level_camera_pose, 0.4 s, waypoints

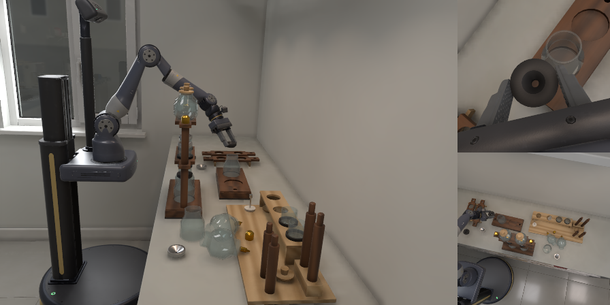R 29 413 1588, 52 77 -37, -58 -1 -82, 56. Base. Camera 1399, 2 28 96, 100 -5 0
R507603647552577463442499418056 B500500500

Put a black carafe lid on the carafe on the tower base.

R508604641552577463442499418050
